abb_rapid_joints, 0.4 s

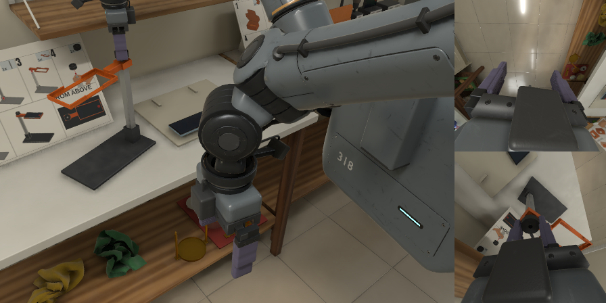R joints -9 139 -49 86 -31 52 -72, 267 -742 304, -1 -1 -100, 21 98 -1, 36. L joints 144 -1 -114 117 -42 38 -147, 315 -58 304, 0 0 -100, 0 -100 0, 94. Torso joints 512. Base. Camera 511 275 771, -39 -68 -62, -88 47 5
T_ROB_R: MoveAbsJ [-9.2,139.0,-49.1,85.9,-30.6,51.6,-71.7], vmax, fine, tool0;
T_ROB_R: g_MoveTo 36.0;
T_ROB_L: MoveAbsJ [144.1,-1.2,-113.7,116.5,-42.0,37.8,-147.2], vmax, fine, tool0;
T_ROB_L: g_MoveTo 94.0;
Set_torso [512.4];
Set_base [0.0,0.0,0.0];

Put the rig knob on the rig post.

T_ROB_R: MoveAbsJ [-3.0,132.9,-42.5,83.3,-49.0,47.1,-28.5], vmax, fine, tool0;
T_ROB_R: g_MoveTo 26.0;
Set_base [0.1,0.1,0.0];
